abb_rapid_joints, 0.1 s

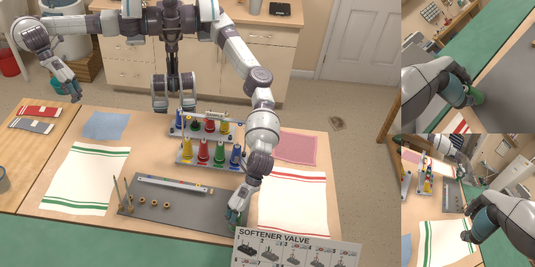R joints 104 90 -72 114 108 -73 -14, 520 -449 424, 1 0 -100, 77 64 1, 46, tips 22 25 153, 34 91 155, 9 91 155. L joints 88 23 -80 39 96 -51 -31, 971 187 103, 0 0 -100, -77 64 0, 31, tips 21 -31 153, 34 -81 155, 9 -85 155. Torso joints 549. Base. Camera 1786 -71 1372, -71 9 -69, 12 99 1
T_ROB_R: MoveAbsJ [104.4,90.0,-71.9,114.4,107.8,-72.8,-13.8], vmax, fine, tool0;
T_ROB_R: g_MoveTo 46.1;
T_ROB_R: Set_thumb [21.6,24.7,153.3];
T_ROB_R: Set_index [33.7,91.2,154.7];
T_ROB_R: Set_middle [9.4,91.1,154.6];
T_ROB_L: MoveAbsJ [87.8,22.6,-79.6,39.0,96.5,-50.6,-31.4], vmax, fine, tool0;
T_ROB_L: g_MoveTo 31.4;
T_ROB_L: Set_thumb [21.5,-31.0,153.2];
T_ROB_L: Set_index [33.6,-80.7,154.8];
T_ROB_L: Set_middle [9.2,-84.9,154.8];
Set_torso [549.4];
Set_base [0.0,0.0,0.0];

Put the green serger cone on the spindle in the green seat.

T_ROB_R: MoveAbsJ [104.4,90.1,-71.8,114.6,107.8,-72.9,-13.6], vmax, fine, tool0;
T_ROB_R: g_MoveTo 46.2;
T_ROB_R: Set_thumb [21.8,25.2,153.3];
T_ROB_R: Set_index [33.7,91.3,154.7];
T_ROB_R: Set_middle [9.3,91.2,154.5];
T_ROB_L: MoveAbsJ [90.2,27.1,-81.6,47.3,96.4,-51.8,-27.0], vmax, fine, tool0;
T_ROB_L: g_MoveTo 16.0;
T_ROB_L: Set_thumb [22.5,-41.0,151.2];
T_ROB_L: Set_index [33.6,-76.4,152.9];
T_ROB_L: Set_middle [9.2,-79.7,152.8];
Set_base [0.1,0.0,0.0];
